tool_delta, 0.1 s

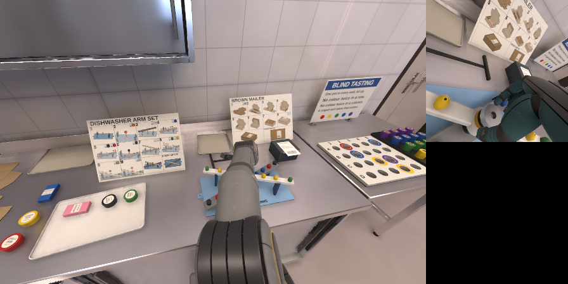R 145 493 452, 0 100 0, 53 -1 85, 27, tips 13 12 104, 13 67 105, 5 37 61. Base. Camera 619, 0 61 80, 100 0 0

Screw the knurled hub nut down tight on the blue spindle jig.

R499500505500499438499t500500500i500500500m500499501 B500500500
